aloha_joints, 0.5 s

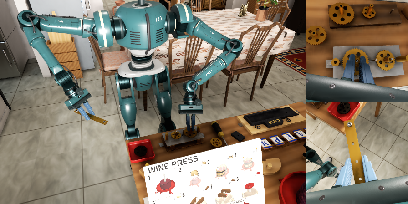R joints 3 105 -42 125 -80 21 -29, 339 -351 147, 35 36 -86, 71 -70 -1, 24. L joints 71 39 -108 107 27 -55 -99, 489 116 72, 56 -15 -82, -25 -97 0, 11. Torso joints 438. Base. Camera 1154 -261 816, -76 21 -61, 28 96 -1
[1.242, 0.674, -1.882, 1.871, 0.475, -0.963, -1.732, 0.10, 0.056, 1.834, -0.727, 2.178, -1.405, 0.374, -0.506, 0.22, 0.438, 0.000, 0.000, 0.000]

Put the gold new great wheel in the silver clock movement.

[1.233, 0.670, -1.883, 1.861, 0.465, -0.958, -1.728, 0.00, 0.057, 1.836, -0.729, 2.180, -1.402, 0.372, -0.508, 0.01, 0.438, 0.000, 0.000, 0.000]
